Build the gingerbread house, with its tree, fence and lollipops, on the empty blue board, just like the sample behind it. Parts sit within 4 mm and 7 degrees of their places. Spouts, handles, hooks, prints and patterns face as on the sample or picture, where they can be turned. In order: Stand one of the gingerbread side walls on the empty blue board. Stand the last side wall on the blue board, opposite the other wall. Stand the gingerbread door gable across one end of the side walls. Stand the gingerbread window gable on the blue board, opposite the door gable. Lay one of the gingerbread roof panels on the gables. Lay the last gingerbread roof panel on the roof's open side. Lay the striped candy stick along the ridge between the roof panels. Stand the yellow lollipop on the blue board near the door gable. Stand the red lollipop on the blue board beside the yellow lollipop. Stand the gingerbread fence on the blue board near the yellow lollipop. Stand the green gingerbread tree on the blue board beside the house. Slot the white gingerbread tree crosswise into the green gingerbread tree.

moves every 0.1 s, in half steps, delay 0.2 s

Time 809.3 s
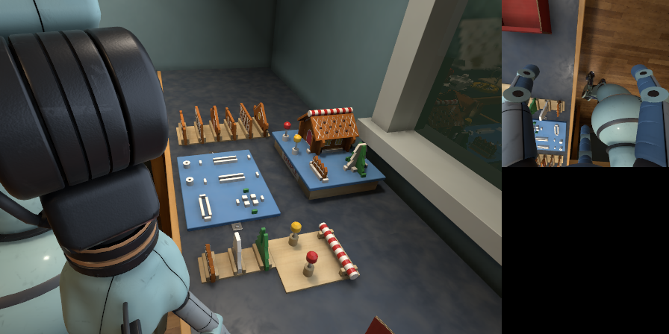C536 R477580285500600500401499512142t500418647i571541647m429541647e430473343

hold
B505503500
B516509500
B529516501
B538521501
B539522501
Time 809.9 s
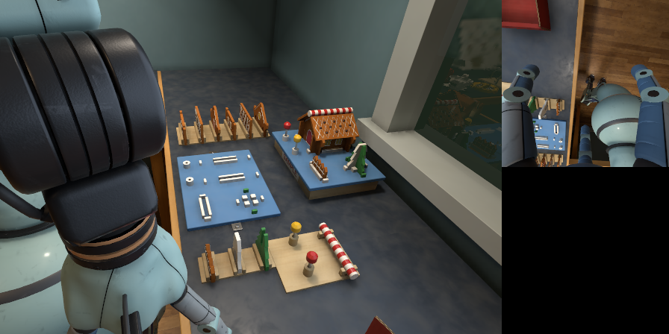C536 R475580291499600501401499512142t500418647i571541647m429541647e427473350

B531517501
B517509500
hold
hold
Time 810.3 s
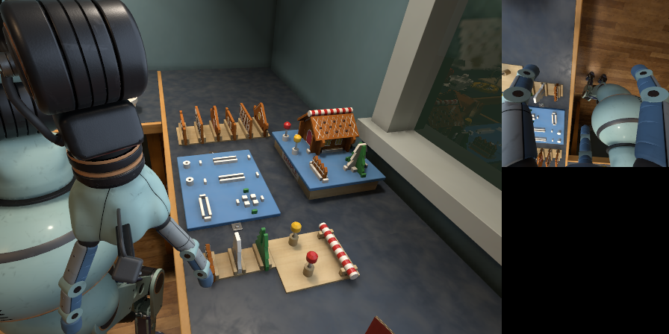C536 R469579307500600500401500512142t500418647i571541647m429541647e421473364

hold
hold
hold
hold
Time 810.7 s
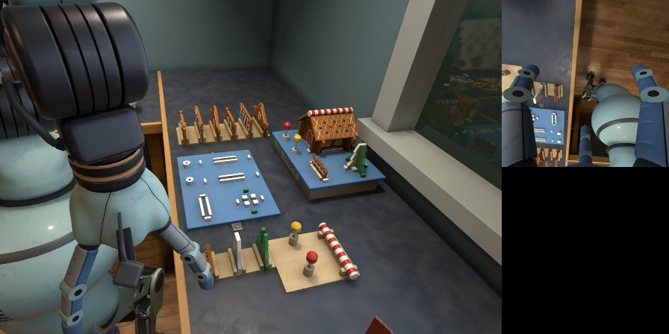C536 R469580305500600500401499512142t500418647i571541647m429541647e422473364

hold
R499502514t500507500i494497500m506497500
R495506536500498500500t500512500i490494500m510494500
R492510566500490500500t500511500i490494500m510494500
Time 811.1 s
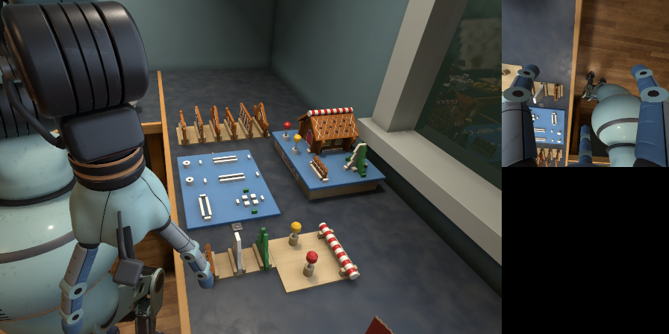C536 R469580307499600500401499512142t500420647i570540647m430540647e421473365

R491516592500478500500t500509499i491495499m509495499
R489518612500462500500t500506500i491495500m509495500
R487520620500446502500t500505500i490495500m510495500
R486520617502432502500t500505500i490494500m510494500
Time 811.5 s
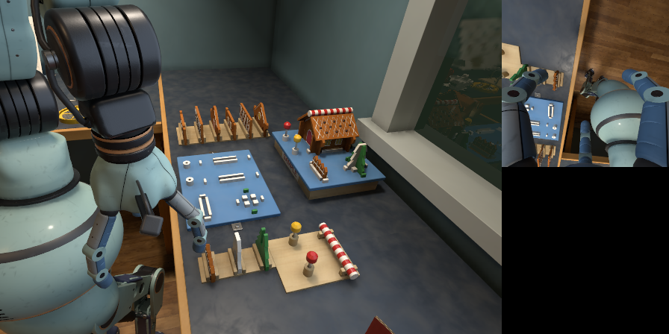C536 R467583325499600500400499495116t500433647i557533647m443533647e416470375

R487520610502426502500t500507500i490494500m510494500
R490518606502422502500t500508500i490494500m510494500
R490518604504422503500t500508500i490494500m510494500
R488518604504422503500t500508500i490494500m510494500
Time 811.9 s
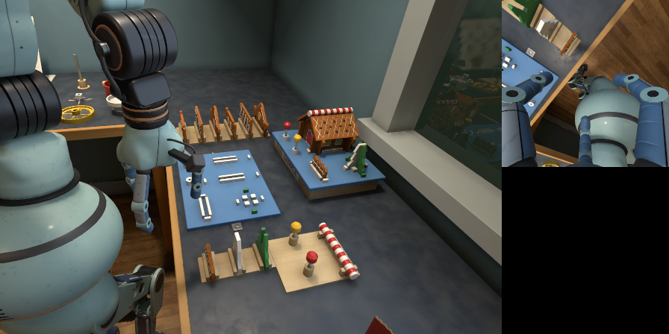C536 R464587350498600498417497444093t500441647i545526647m455526647e408469387

R488518606504420503500t500508500i490494500m510494500
R490518604504422501500t500509500i489494500m511494500
R490518606506420503500t500511500i489494500m511494500
R490518606506420503500t500512500i490494500m510494500
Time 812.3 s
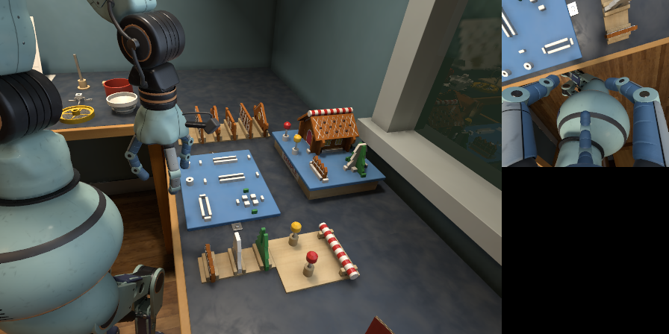C536 R462591372497600498462497408068t500451647i533519647m467519647e403469392

R490516604506422503500t500512500i495497500m505497500
R490516606506422503500t500512500i496498500m504498500
R490518608506420503500t500509500i499499500m501499500
R492518608506420503500t500507498i489494496m511493496
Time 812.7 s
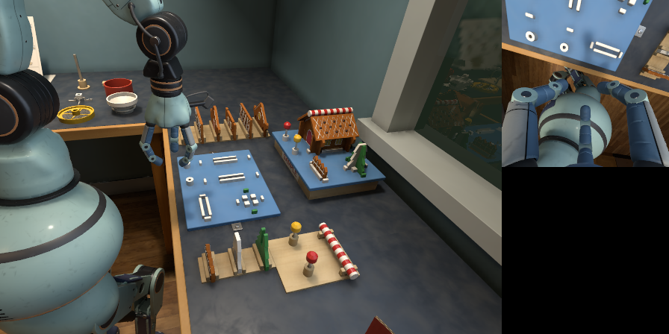C536 R459595395495600497520498402045t500465647i525514647m475514647e402469394

R492516604506422503500t500505500i499499500m501499500
R490516606507420503500t500508498i491495497m509495497
R490518606507420503500t500515495i485491492m515492492
R492518606507422503500t500500501i503502501m496502501
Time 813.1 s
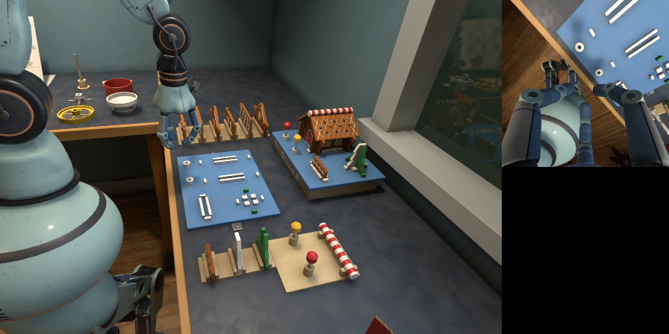C536 R457599418494600497572502430031t500474646i519511646m481511646e406471399

R492518608507422503500t500495502i508505503m492505503
R491518612507422503500
R490520614506424503500
R490522618506434503500
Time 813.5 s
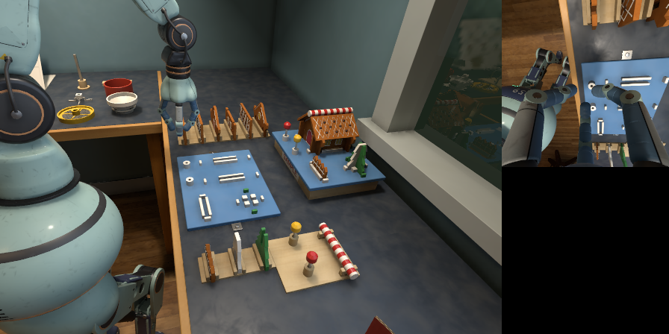C536 R454603441494600497598506482033t500474646i521512646m479512646e412474408

R489524622506444503500
R490526616506462503500
R491526602504480501500
R494522574
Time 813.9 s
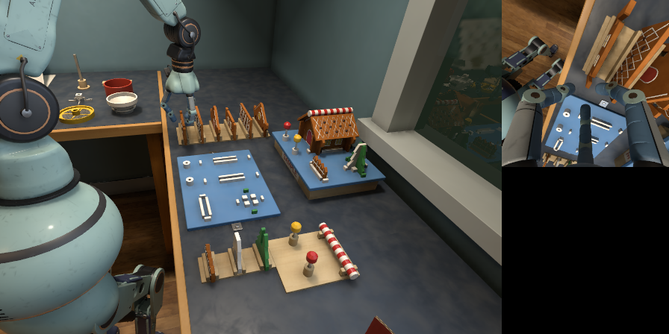C536 R452608466493600497597508522036t500474647i522513646m478513646e417482422

R498518542502498500500
R501510518
hold
R500500500
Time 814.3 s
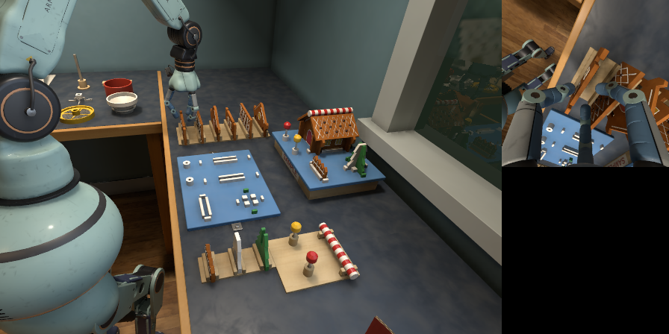C536 R450612476493600497596508526036t500474647i522513646m478513646e419487429

hold
hold
R496506499
R494514499500500502500
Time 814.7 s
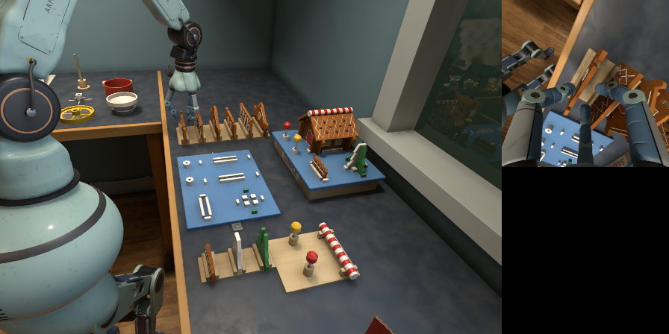C536 R450612476493600497596508526036t500474647i522513646m478513646e419487429

R494528499
R498536500
R498530500
R500518500
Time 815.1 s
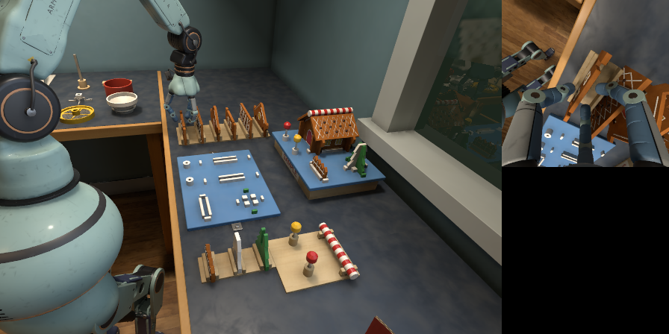C536 R449617476492600497596509526036t500474647i522513646m478513646e420489431

R500508500
hold
hold
Rt500505500i496497500m504497500
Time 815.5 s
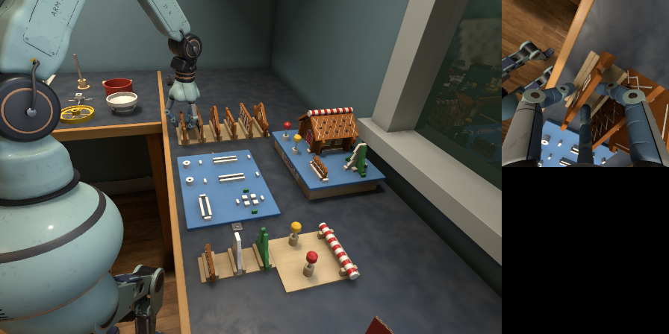C536 R449620476492600497596509526036t500474647i522513646m478513646e421490432

hold
Rt500505500i496497500
Rt500505500i496498500m504498500
Rt500505500i496498500m504498500
Rt500505500i496498500m504498500
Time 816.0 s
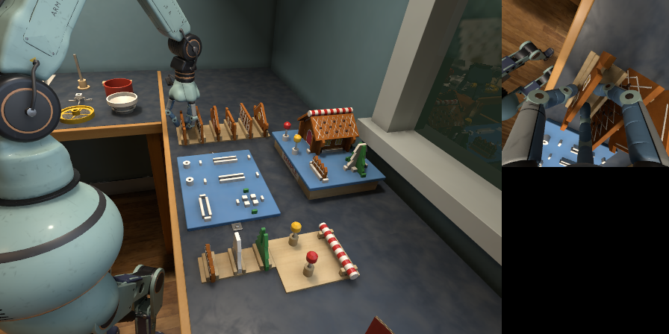C536 R449620476492600497596509526026t500479647i518510647m482510647e421490432

Rt500505500i496498500m504498500
Rt500505500i496498500m504498500
Rt500505500i495498500m504498500
Rt500500499i495497500m505497500
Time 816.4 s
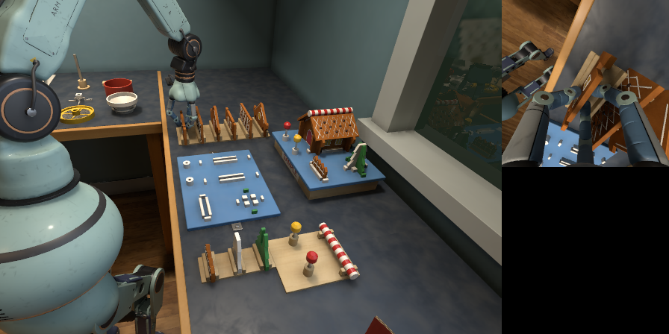C536 R449620476492600497596509526015t500485647i514508647m486508647e421490432

Rt500499500i500499500m505497500
Rm505496499
Rm506496499
Rt500502499i498498499m502498499
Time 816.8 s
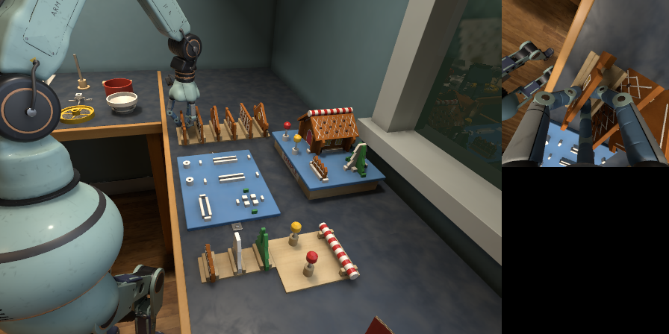C536 R449620476492600497596509526012t500484647i512507647m490506647e421490432

Rt500508497i491495496m507495496
Rt500513494i485492492m512492492
Rt500514493i484491490m516490489
Ri488491492
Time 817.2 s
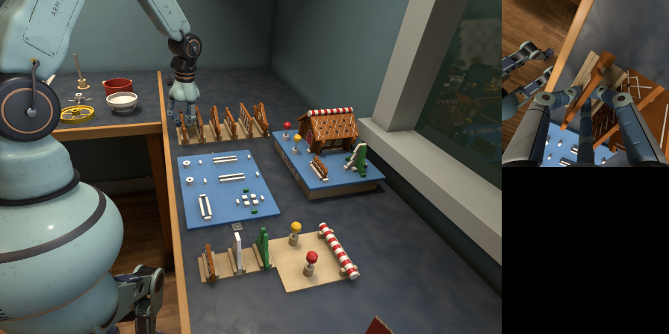C536 R449620476492600497596509526005t500486647i507506645m494506646e421490432

Rt500514493m514489490
Rm513489490
hold
R500498500
R500486500
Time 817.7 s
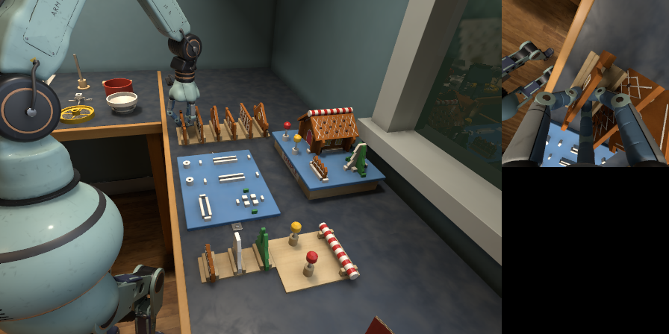C536 R449620476492600497596509526004t500486647i507505645m495505646e421490432

R503470496500498500500
R517454477500492500500
R532446451500482498500i490490493m512488490
R548464428501460496500
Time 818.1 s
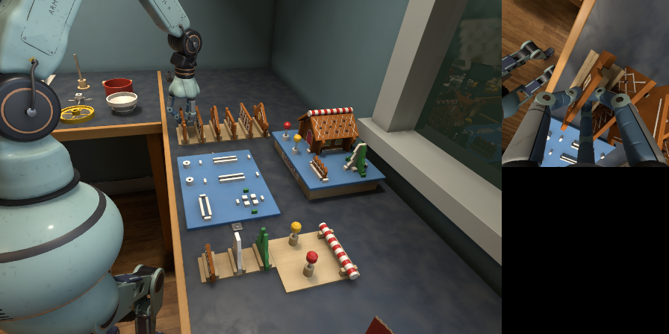C536 R451614474492600497595509529004t500486647i507505645m495505646e420487429

R559488416501438494500
R561500414501426494500
R561502416499424494500
R559504416497422493500
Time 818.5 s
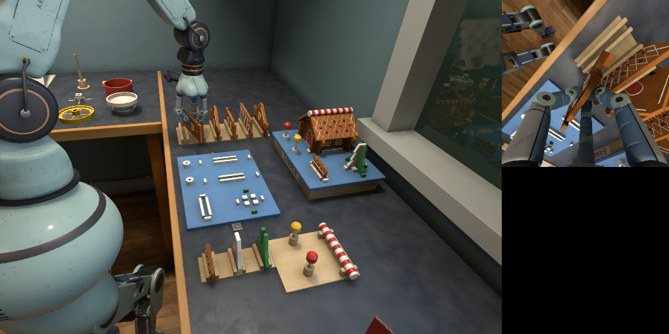C536 R462609458496600497576505564004t500486647i507505645m495505646e421482420

R558504417497422495500
R561504416495422495500
R561504414495422495500
R559504416495424495500
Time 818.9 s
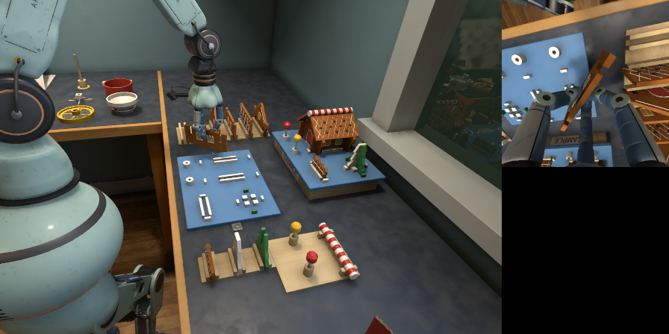C536 R475610439502600495529504596004t500486647i507505645m495505646e425481414

R558506417493432495500i491490493m511487490
R555510423493448495500
R547514436496468497500
R531514457498484498500
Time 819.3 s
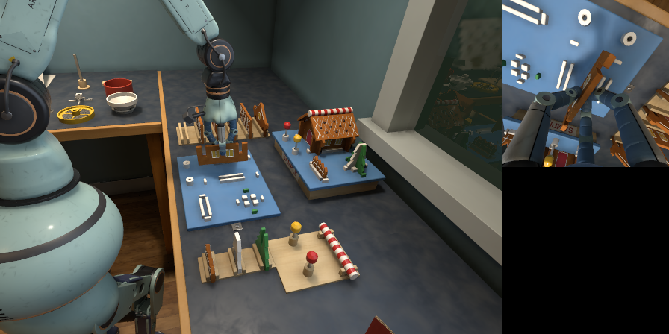C536 R488611422507600494480507598004t500486647i507505645m495505646e430481409

R514512482498496498500
R503508494
R502504498
hold
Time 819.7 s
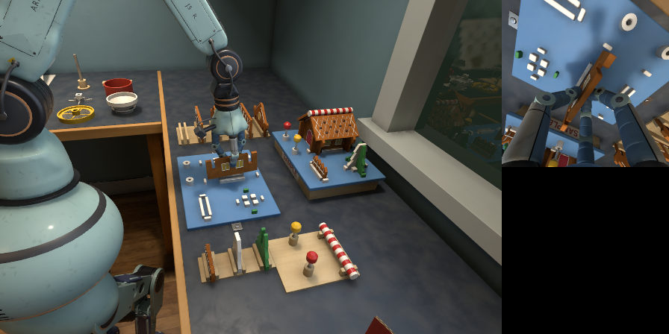C536 R492614416508599494473508596004t500486647i507505645m495505646e434482408

R500500500t499515492i492490494m511487491
hold
hold
R500500502500502502500
R500502502501502504500
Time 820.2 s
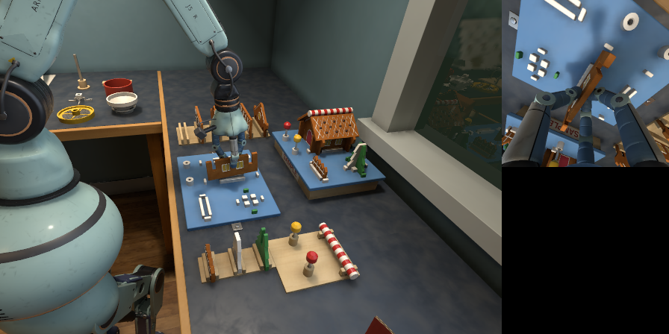C536 R492614416509599494474508596004t500486647i507504645m495505646e434482408

R500506502
R500510500
R496512499
R494510499500500502500
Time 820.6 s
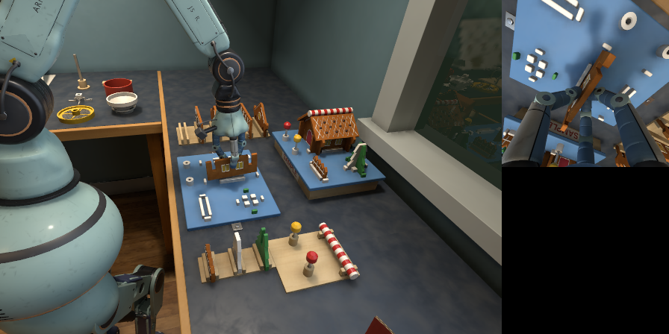C536 R492615416507600495475507596004t500486647i507504645m495504646e436483408

R498508500499500504500i493490494m510487491
R502508500499500506500
R506506501497500507500
R506506501497500507500
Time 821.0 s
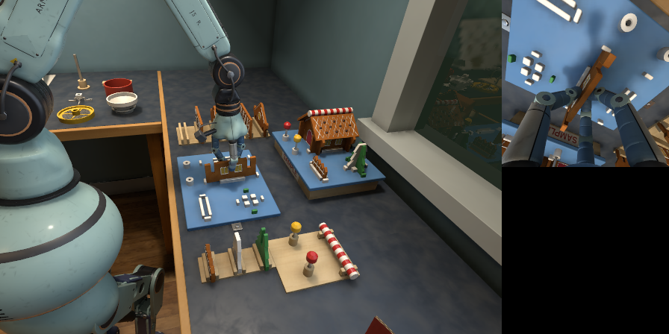C536 R492617416504600494474507596004t500486647i507504645m495504646e438485409

hold
hold
R500500500
Rt499516492i494490495m509487492
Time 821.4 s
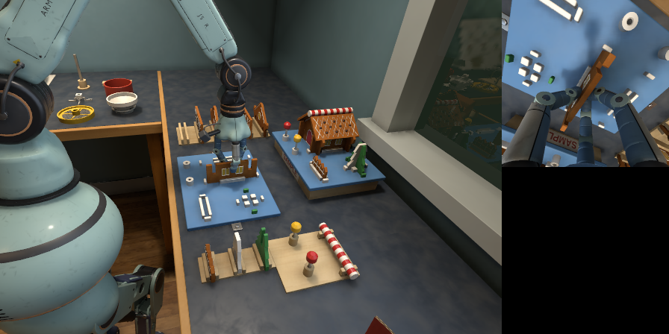C536 R492618416501600492474507596004t500486647i507504645m495504646e440486409

Rt499512494i495493496m508492494
Rt500504498i498497499m502497498
R500502500t500499500i501500500m499500500
Rt500497500i503502500m497501500
Rt500495500i505503500m496502500
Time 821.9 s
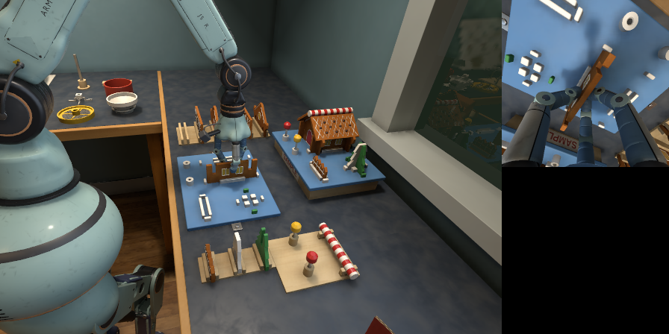C536 R492618416501600492474507596006t500484647i507505645m494505646e440486409

Rt500486499i516508500m483509500
R500498500i514508501
R500486500t500494499i511506501m488506500
R499470504t500501500m495502501
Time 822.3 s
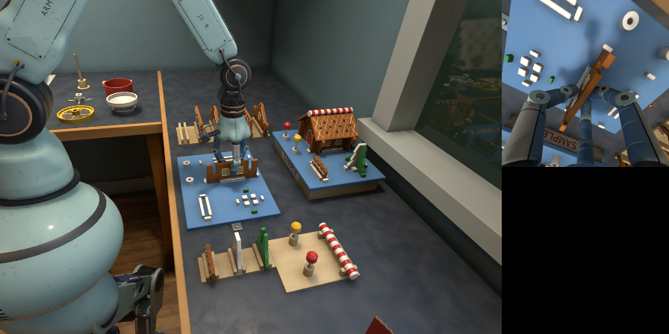C536 R492618416501600492474507596031t500473647i518511645m482511646e440486409

R498454522500496500500
R495446548502486500500
R494462576502464500500
R492488596502442502500
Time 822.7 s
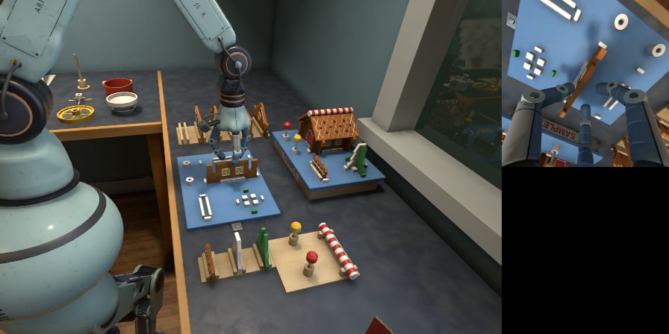C536 R492609421501600493470507595037t500473646i523513646m477513647e434482409

R493500602502430502500
R492502596502426500500
R491502592504426499500
R492502594504424499500
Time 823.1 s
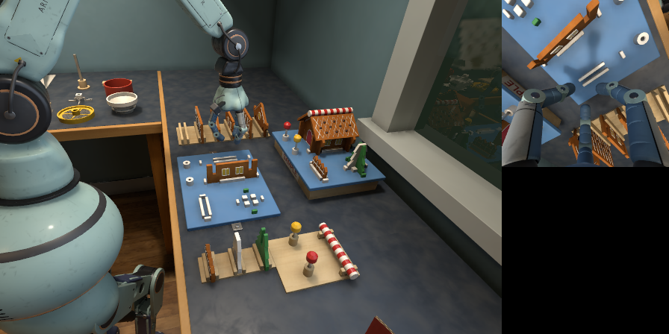C536 R490608442503600495429506570037t500474646i523513646m477513647e432485416

R492502596502424498500
R492502594500426498500
R492502594500426498500
R493502592501428496500
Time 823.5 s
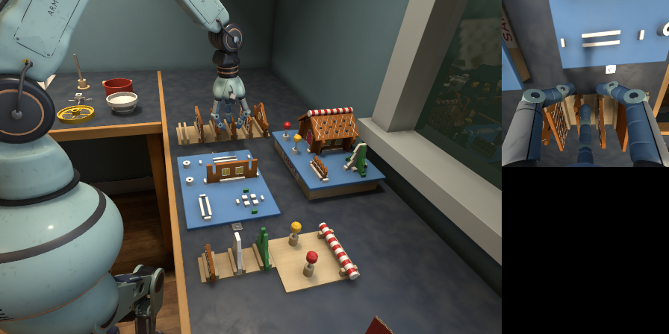C536 R489608463506600498402506520037t500474646i523513646m477513647e432489424

R493504592501442496500
R493510582500460498500
R495516560502478498500
R498516532
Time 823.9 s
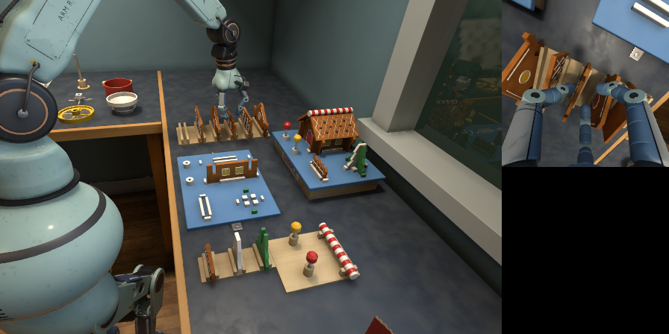C536 R487610482508600501403508477037t500474646i523513646m477513647e432495432

R497510514502498500500
hold
hold
hold
